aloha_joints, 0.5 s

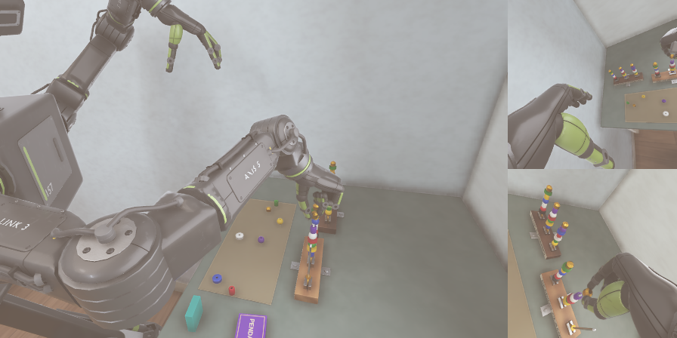R joints 89 37 -81 82 66 -68 39, 627 -167 168, 0 0 -100, 99 17 0, 4, tips 15 34 124, 16 61 126, 6 44 70, -10 41 61, -21 40 55. L joints 137 39 -89 101 -81 96 -118, 425 141 438, 0 0 -100, -100 0 0, 96, tips 15 12 123, 21 -106 124, 4 -106 125, -13 -107 122, -28 -104 102. Torso joints 372. Base. Camera 393 -632 544, 19 86 -47, 97 -24 -4
[2.393, 0.687, -1.555, 1.767, -1.412, 1.670, -2.052, 1.00, 0.015, 0.012, 0.123, 0.021, -0.106, 0.124, 0.004, -0.106, 0.125, -0.013, -0.107, 0.122, -0.028, -0.104, 0.102, 1.551, 0.638, -1.418, 1.436, 1.145, -1.188, 0.674, 0.04, 0.015, 0.034, 0.124, 0.016, 0.061, 0.126, 0.006, 0.044, 0.070, -0.010, 0.041, 0.061, -0.021, 0.040, 0.055, 0.372, 0.000, 0.000, 0.000]

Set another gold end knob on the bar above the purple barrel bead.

[2.393, 0.687, -1.555, 1.767, -1.412, 1.670, -2.052, 1.00, 0.015, 0.012, 0.123, 0.021, -0.106, 0.124, 0.004, -0.106, 0.125, -0.013, -0.107, 0.122, -0.028, -0.104, 0.102, 1.537, 0.640, -1.421, 1.437, 1.134, -1.176, 0.677, 0.00, 0.015, 0.038, 0.123, 0.016, 0.057, 0.125, 0.006, 0.043, 0.070, -0.010, 0.041, 0.061, -0.021, 0.040, 0.055, 0.372, 0.000, 0.000, 0.000]
